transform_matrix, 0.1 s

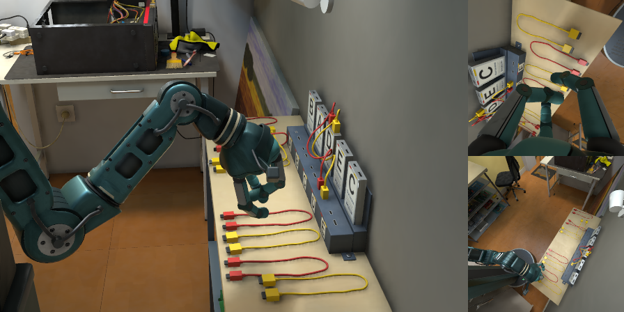R 222 -433 145, 10 -33 -94, 22 93 -30, 25, tips 0 22 124, 16 9 152, -19 11 152. Base. Camera -597 -290 688, 87 -9 -48, -10 -99 0
matrix: -0.970 0.221 0.100 0.222 0.178 0.927 -0.329 -0.433 -0.165 -0.301 -0.939 0.145; gripper: 0.025; thumb: 0.000 0.022 0.124; index: 0.016 0.009 0.152; middle: -0.019 0.011 0.152
base: 0.000 0.000 0.000

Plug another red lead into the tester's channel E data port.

matrix: -0.972 0.212 0.098 0.220 0.175 0.939 -0.294 -0.432 -0.154 -0.269 -0.951 0.143; index: 0.016 0.010 0.152
